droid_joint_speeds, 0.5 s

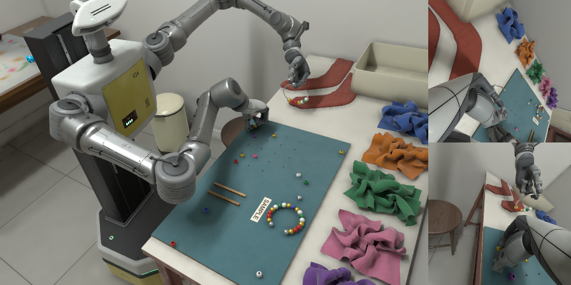R joints 78 23 -73 117 50 -70 55, 505 177 12, 1 1 -100, 54 84 1, 0, tips 18 39 123, 18 65 124, 7 47 80, -11 43 71. L joints 84 95 -85 109 143 -41 80, 603 308 139, 1 -98 -17, -58 -14 80, 1, tips 17 -39 134, 17 -63 135, 7 -49 68, -11 -47 60. Torso joints 512. Camera 888 -717 786, -41 64 -65, 89 45 -11

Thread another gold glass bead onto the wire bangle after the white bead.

[0.02, 0.00, 0.02, 0.01, 0.03, -0.01, 0.00, 1.00, 0.001, 0.010, -0.004, 0.002, -0.009, -0.004, 0.001, -0.001, -0.013, 0.000, 0.000, -0.009, 0.00, 0.00, 0.00, 0.00, 0.00, 0.00, 0.00, 1.00, 0.000, 0.000, 0.000, 0.000, 0.000, 0.000, 0.000, 0.000, 0.000, 0.000, 0.000, 0.000, 0.000]
